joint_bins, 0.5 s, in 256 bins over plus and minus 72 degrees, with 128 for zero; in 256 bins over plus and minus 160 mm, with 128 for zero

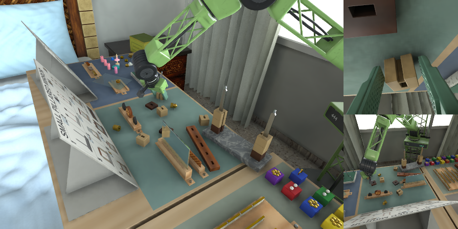R joints 8 57 78 -31 63 134, 943 -245 11, -29 -43 -86, 83 -56 0, 49. Torso joints 573. Base. Camera 957 686 585, -6 -80 -59, -100 4 4

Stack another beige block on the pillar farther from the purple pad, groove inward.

128 128 127 128 129 127 0 128 128 128 128
